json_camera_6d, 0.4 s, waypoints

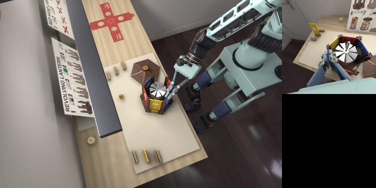R 134 3 790, -44 79 43, -76 -59 29, 2. Base. Camera 893, -3 -42 -91
{"arm": {"position": [0.134, 0.003, 0.790], "rotation": [-0.479, 0.198, -0.855, -0.757, -0.586, 0.288], "gripper": 0.002}, "base": [0.000, 0.000, 0.000]}

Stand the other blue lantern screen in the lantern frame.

{"arm": {"position": [0.134, 0.003, 0.791], "rotation": [-0.479, 0.198, -0.855, -0.757, -0.586, 0.289], "gripper": 0.013}, "base": [0.000, 0.000, 0.000]}
